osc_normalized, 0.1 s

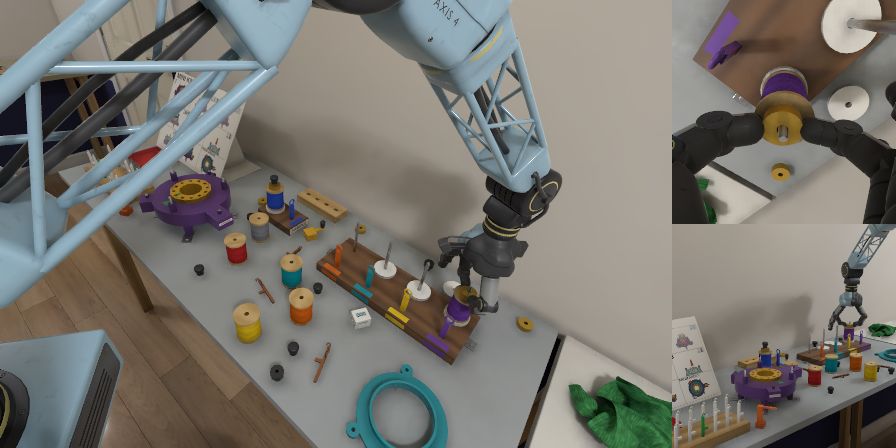R 260 -739 106, -1 -1 -100, 97 -24 -1, 28, tips 0 -28 158, 30 95 176, 0 23 160, -30 95 176. Base. Camera -113 -321 645, 75 -22 -63, -22 -97 8

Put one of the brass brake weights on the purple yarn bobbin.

[0.000, 0.000, 0.000, 0.000, 0.000, 0.000, 0.60, 0.000, 0.000, 0.000, 0.000, 0.000, 0.000, 0.000, 0.000, 0.000, 0.000, 0.000, 0.000, 0.000, 0.000, 0.000]
